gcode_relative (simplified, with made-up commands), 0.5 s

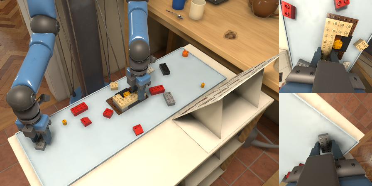R 396 -469 32, 0 0 -100, -71 -70 0, 41. L 450 -66 53, 0 0 -100, -100 0 0, 30. Base. Camera 974 -502 804, -51 44 -74, 63 78 3

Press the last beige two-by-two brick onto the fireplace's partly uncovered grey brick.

T1 G91 G1 X0.5 Y0.0 Z-1.9 A0.0 B0.0 C0.0 S0.0
T2 G91 G1 X-0.6 Y0.5 Z8.9 A0.1 B-0.3 C0.0 S45.3
M100 (base) 0.3 -0.3 0.0
